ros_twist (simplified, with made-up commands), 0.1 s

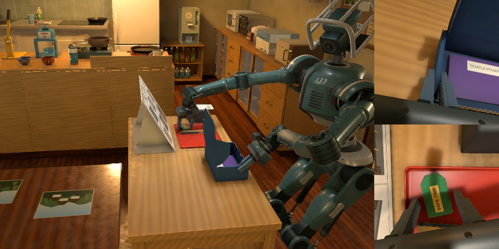R 592 -387 101, 6 -26 -97, -97 -24 1, 61. L 445 129 138, 73 0 -68, 1 -100 0, 9. Base. Camera 864 1282 847, -15 -90 -40, -99 16 3

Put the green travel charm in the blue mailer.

right_twist: {linear: {x: 0.000, y: 0.001, z: 0.008}, angular: {x: 0.00, y: 0.00, z: 0.00}}
right_gripper: {position: 0.056}
left_twist: {linear: {x: 0.000, y: 0.000, z: 0.000}, angular: {x: 0.00, y: 0.00, z: 0.00}}
left_gripper: {position: 0.007}
cmd_vel: {linear: {x: 0.000, y: 0.000}, angular: {z: 0.00}}
